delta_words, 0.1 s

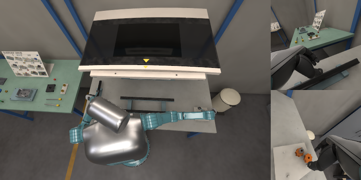R 565 1255 341, -1 100 0, 87 1 49, 28, tips 15 17 124, 15 76 126, 6 44 74. L -522 1206 537, 3 85 53, 100 1 -7, 23, tips 15 -28 124, 22 -66 125, 4 -65 126. Base. Camera 1336, -7 90 43, 100 8 0

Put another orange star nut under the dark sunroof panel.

R right 4 near 1 tipaway 0 open 1t500500500i500500500m500500500 L right 0t500499500m500500500 B500500500
